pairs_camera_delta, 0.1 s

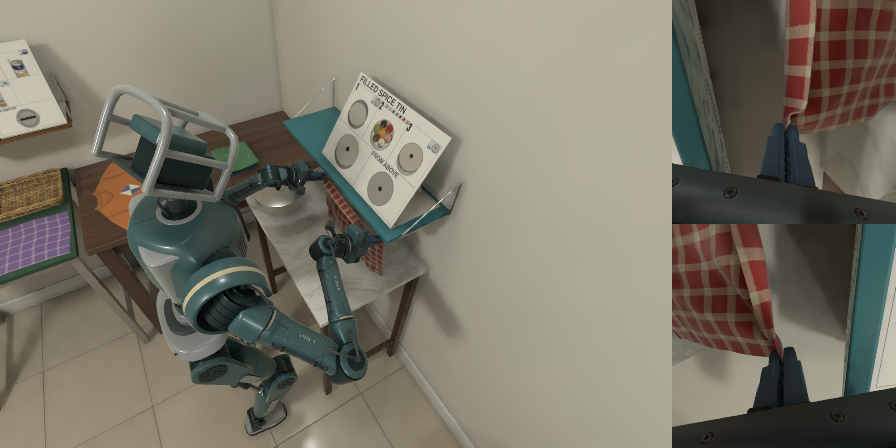R 128 50 1110, 79 -9 61, 25 -86 -45, 2. L -55 -176 1324, 79 -7 61, -47 57 67, 2. Base. Camera 1084, 1 -67 -74

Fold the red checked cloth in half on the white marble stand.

R: position x=-22 y=+23 z=+5 rotation rx=-4.4 ry=-5.4 rz=+4.9 grip=-2 | L: position x=-24 y=+24 z=+4 rotation rx=-4.6 ry=-6.2 rz=+5.6 grip=-2 | base forward=+0 left=+0 turn_left=+0.0
